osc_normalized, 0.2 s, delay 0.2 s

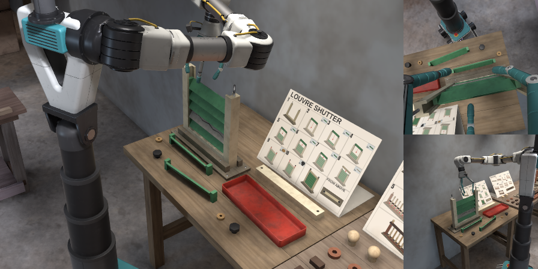R 531 -121 350, -24 9 -97, 90 39 -19, 98, tips 0 -52 199, 50 29 200, -49 28 199. Base. Camera -870 -965 1206, 71 42 -56, 52 -86 0

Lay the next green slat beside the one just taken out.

[0.085, -0.046, -0.124, -0.093, 0.171, -0.328, -0.06, 0.000, 0.000, 0.000, 0.000, 0.000, 0.000, 0.000, 0.000, 0.000, 0.000, 0.000, 0.000]
